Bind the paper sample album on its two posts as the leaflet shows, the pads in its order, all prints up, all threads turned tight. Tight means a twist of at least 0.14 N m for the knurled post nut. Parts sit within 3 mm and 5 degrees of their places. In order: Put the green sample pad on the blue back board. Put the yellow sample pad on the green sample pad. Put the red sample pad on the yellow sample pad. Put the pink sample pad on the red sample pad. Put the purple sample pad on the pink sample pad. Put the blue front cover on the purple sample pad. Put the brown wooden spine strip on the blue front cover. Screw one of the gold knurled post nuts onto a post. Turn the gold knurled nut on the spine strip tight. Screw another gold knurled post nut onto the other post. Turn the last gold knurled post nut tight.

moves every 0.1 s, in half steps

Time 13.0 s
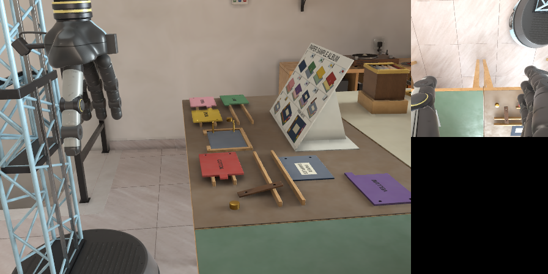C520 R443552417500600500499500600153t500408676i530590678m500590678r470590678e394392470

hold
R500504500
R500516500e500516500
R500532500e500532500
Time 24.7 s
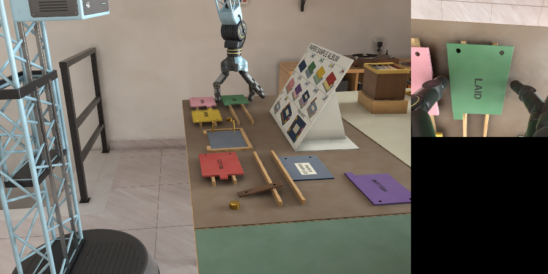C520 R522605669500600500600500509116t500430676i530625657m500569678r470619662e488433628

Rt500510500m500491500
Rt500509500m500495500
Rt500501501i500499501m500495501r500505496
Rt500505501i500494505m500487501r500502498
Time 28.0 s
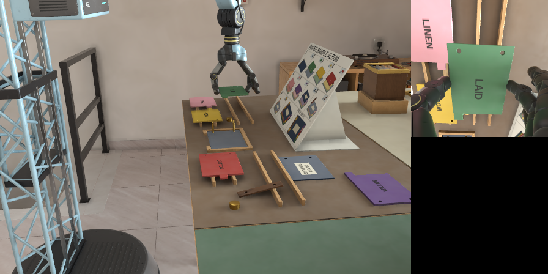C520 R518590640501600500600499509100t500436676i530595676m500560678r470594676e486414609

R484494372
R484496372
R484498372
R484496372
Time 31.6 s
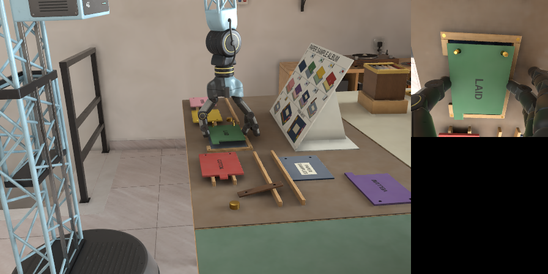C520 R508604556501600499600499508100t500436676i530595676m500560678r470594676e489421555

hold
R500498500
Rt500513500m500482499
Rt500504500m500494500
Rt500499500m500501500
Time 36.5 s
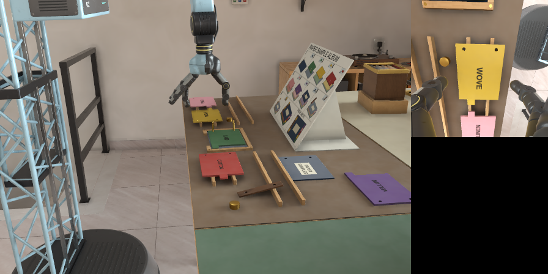C520 R492594611500600500400500493118t500428676i530625657m500569678r470625657e477412631

hold
R500500500
hold
R500510502
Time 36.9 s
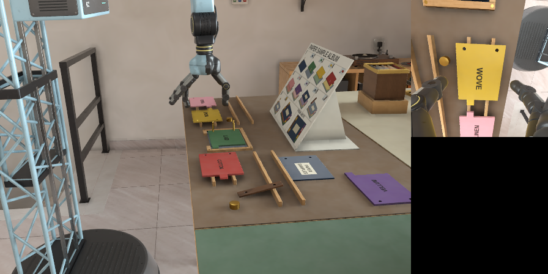C520 R492594611500600500400500492118t500428676i530625657m500569678r470625657e477412631

R499528502500500498500
R497540503
R499540502
R498534500
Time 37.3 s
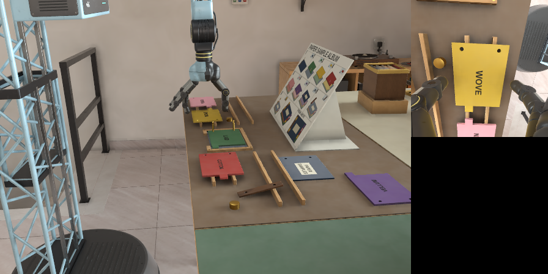C520 R492601612500600500400500492118t500428676i530625657m500569678r470625657e479420636

R500530498
R500520500
hold
hold
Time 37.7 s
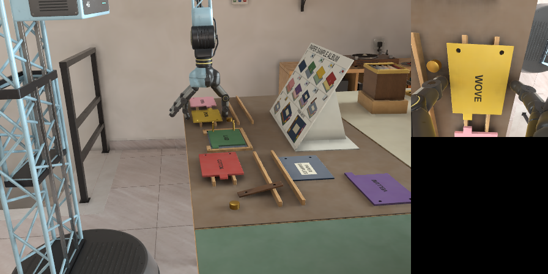C520 R492606611500600500400500492118t500428676i530625657m500569678r470625657e479425639

hold
R500500500
Rt500503500m500497500
Rt500507500m500494500
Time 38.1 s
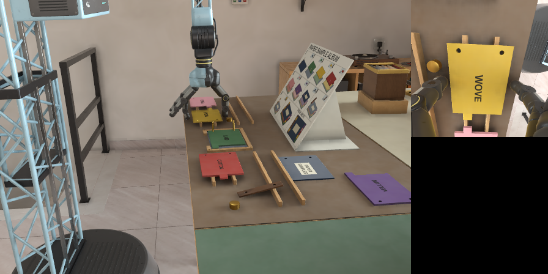C520 R492606611500600500400500492117t500429676i530625657m500569678r470625657e479425639

Rt500510500m500491500
Rt500503500m500499500
Rt500502500i500498502m500494500r500498502
Rt500507500i500493506m500486500r500494505
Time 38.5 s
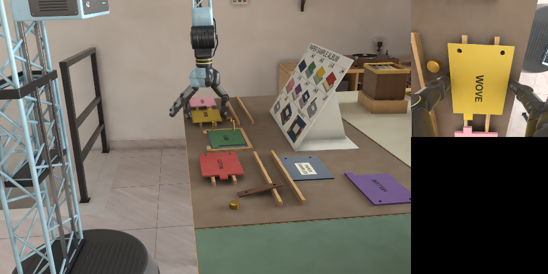C520 R492606611501600500400501492106t500434676i530624657m500563678r470624657e479425639

Rt500515500m500475499r500493506
Ri500492506m500478499r500492506
Rt500518500i500492506m500476499r500492506
R500500500i500492506m500476498r500492506
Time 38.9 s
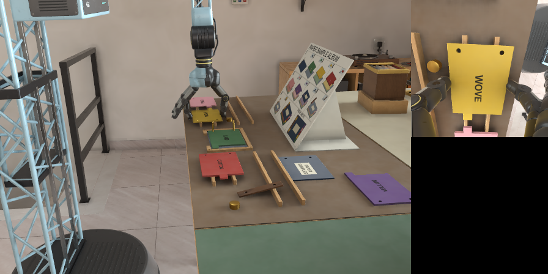C520 R492606611501600500400501492101t500436676i530615665m500559678r470615664e479425640

Ri500492505r500492505
Ri500492505r500492505
Ri500492505r500492505
Ri500492505r500492505
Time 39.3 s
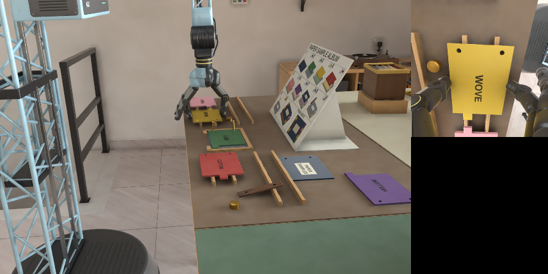C520 R492606611501600500400501492100t500436676i530605671m500559678r470606671e479425640

Ri500492504r500492504
R500498500i500495502r500493504
R500494500i500497501r500494503
R500488500i500496501
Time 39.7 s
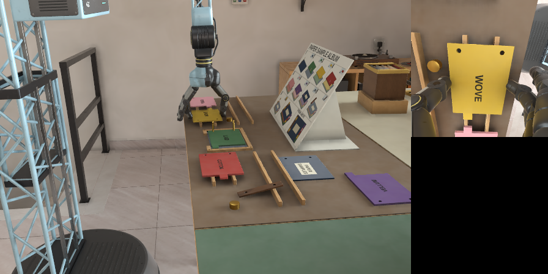C520 R492605611501600500400501492100t500436676i530598675m500560678r470597675e479424639

R500482500
R500478498
R500476498
R500476498
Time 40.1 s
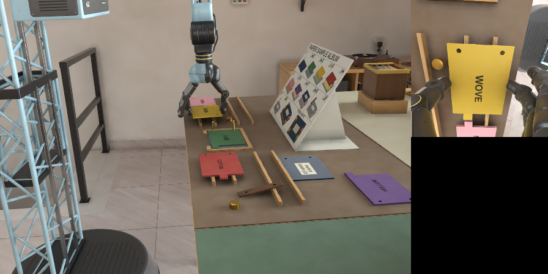C520 R492601611501600500400501492100t500436676i530594676m500560678r470595676e478420637

R500480500
hold
hold
hold
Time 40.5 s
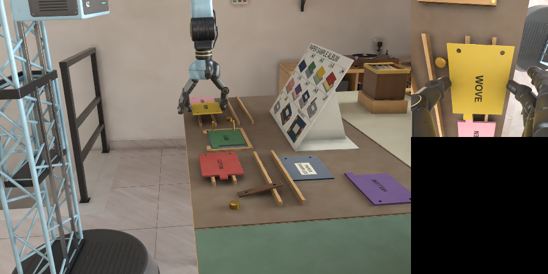C520 R492599611501600500400501492100t500436676i530594676m500560678r470595676e478417635

R500480500500504500500
R500462498500512500500
R501464496500534500500
R500482492500554500500
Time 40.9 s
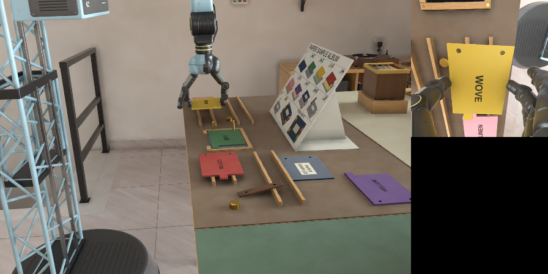C520 R492593611501600500400501503100t500436676i530594676m500560678r470595676e477411629

R502494491500568500500
R502498491500572500500
R500498490502574501500
R502498489502574501500
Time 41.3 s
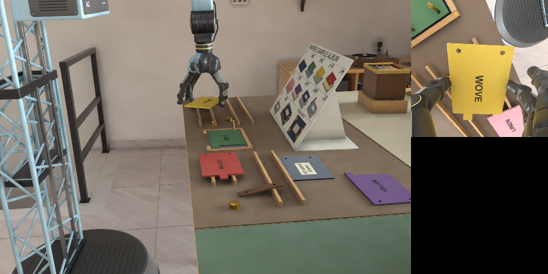C520 R492592609501600500414501551100t500436676i530594676m500560678r470595676e481408616

R502498491500574500500
R503498493500574500500
R501498494500574500500
R504498489500574500500
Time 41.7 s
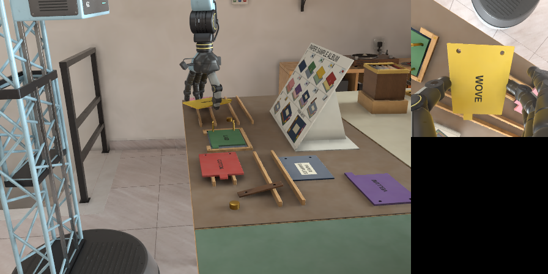C520 R493592608500600500452501588100t500436676i530594676m500560678r470595676e483408609

R502498489500572500500
R502496491500572500500
R502496491500574500500
R502498491500574500500
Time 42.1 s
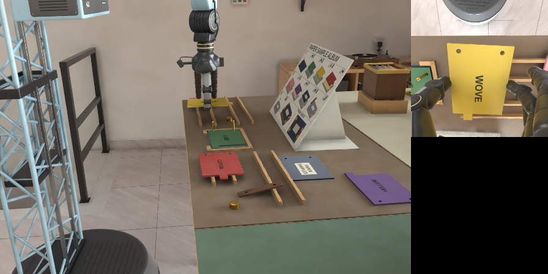C520 R493591606500600499504501600100t500436676i530594676m500560678r470595676e483407605

R502498491500574500500
R502498491500574500500
R502498491500572500500
R504498489500570500500
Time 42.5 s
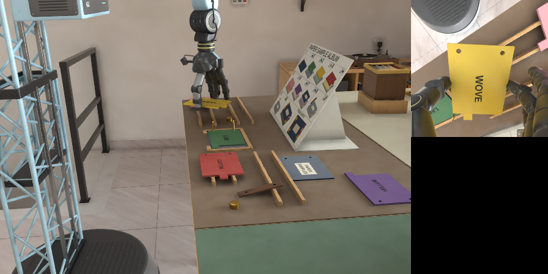C520 R494591604500600499554501584100t500436676i530594676m500560678r470595676e483407603

R508496480500564500500
R510494465502556500500
R517492441502544500500
R522490421500534498500
